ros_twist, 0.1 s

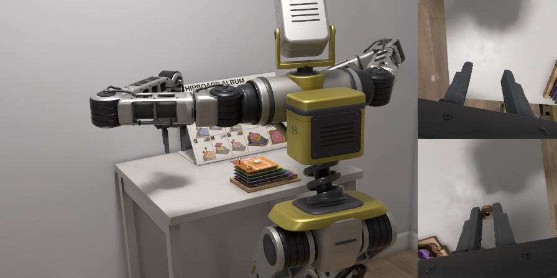R 417 -193 59, 0 0 -100, 1 -100 0, 16. L 324 296 144, 1 0 -100, 0 -100 0, 40. Base. Camera -1269 672 653, 92 -28 -29, -31 -95 -5

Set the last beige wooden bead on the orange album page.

right_twist: {linear: {x: -0.056, y: 0.166, z: 0.173}, angular: {x: 0.02, y: 0.03, z: 0.07}}
right_gripper: {position: 0.009}
left_twist: {linear: {x: 0.000, y: 0.000, z: 0.000}, angular: {x: 0.00, y: 0.00, z: 0.00}}
left_gripper: {position: 0.040}
cmd_vel: {linear: {x: 0.000, y: 0.000}, angular: {z: 0.00}}
